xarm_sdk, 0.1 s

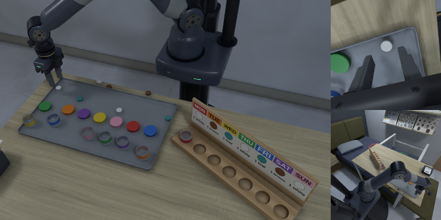R 408 -414 57, 1 0 -100, -100 0 -1, 40. Base. Camera 1118 302 871, -63 -24 -74, -34 94 -1
arm.set_servo_cartesian([407.6, -414.2, 56.9, -179.3, -0.3, -90.1])
arm.set_gripper_position(310)
base.move(0.0, 0.0, 0.0)

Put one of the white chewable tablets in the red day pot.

arm.set_servo_cartesian([405.6, -416.7, 35.2, -179.4, -0.2, -90.1])
base.move(0.1, -0.2, 0.0)
